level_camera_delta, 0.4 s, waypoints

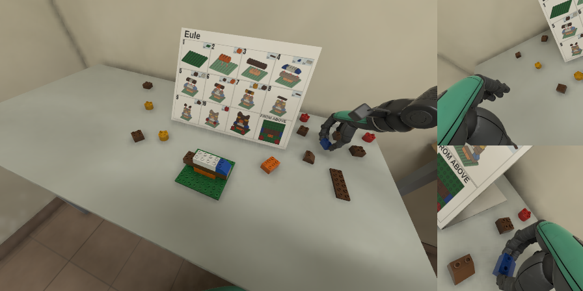R 353 330 339, 0 100 1, -6 -1 100, 25, tips 15 25 124, 23 65 125, 7 65 125, -10 40 60, -21 39 54. L -352 51 225, 1 100 0, -2 0 -100, 96, tips 15 12 123, 21 -106 124, 4 -106 125, -13 -107 122, -28 -104 102. Base. Head -9 29. Camera 383, 4 73 68, 100 -5 0

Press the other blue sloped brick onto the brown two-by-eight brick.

R454478476500464500485t504537485i498480493m499482492r500501497l500501498 L500500500 E500500
